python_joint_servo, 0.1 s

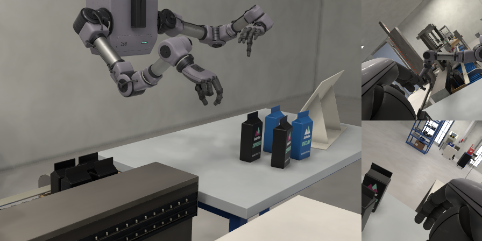R joints 45 -1 84 10 -80 -1, 709 -218 1024, 19 16 -97, 97 10 21, 32, tips 15 24 124, 23 71 125, 5 70 125, -11 40 66, -27 38 59. L joints 23 73 106 138 -72 -53, 451 331 1154, 15 -55 -82, -21 80 -57, 96, tips 15 12 123, 26 -106 124, 5 -106 125, -16 -106 122, -40 -102 103. Torso joints 426. Base. Camera 1717 -1472 1354, -65 72 -24, 73 68 3
right.servo_j([0.787, -0.023, 1.464, 0.168, -1.400, -0.010])
right.gripper.move(0.032)
right.move_thumb(0.015, 0.024, 0.124)
right.move_index(0.023, 0.071, 0.125)
right.move_middle(0.005, 0.070, 0.125)
right.move_ring(-0.011, 0.040, 0.066)
right.move_little(-0.027, 0.038, 0.059)
left.servo_j([0.405, 1.269, 1.843, 2.405, -1.265, -0.925])
left.gripper.move(0.096)
left.move_thumb(0.015, 0.012, 0.123)
left.move_index(0.026, -0.106, 0.124)
left.move_middle(0.005, -0.106, 0.125)
left.move_ring(-0.016, -0.106, 0.122)
left.move_little(-0.040, -0.102, 0.103)
torso.move(0.426)
base.move(0.000, 0.000, 0.000)

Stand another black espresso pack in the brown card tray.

right.servo_j([0.842, -0.154, 1.348, 0.040, -1.338, 0.004])
right.gripper.move(0.031)
right.move_index(0.023, 0.070, 0.125)
right.move_ring(-0.011, 0.040, 0.065)
left.servo_j([0.404, 1.271, 1.843, 2.407, -1.263, -0.927])
left.move_thumb(0.016, 0.012, 0.123)
left.move_index(0.026, -0.105, 0.125)
left.move_ring(-0.016, -0.107, 0.122)
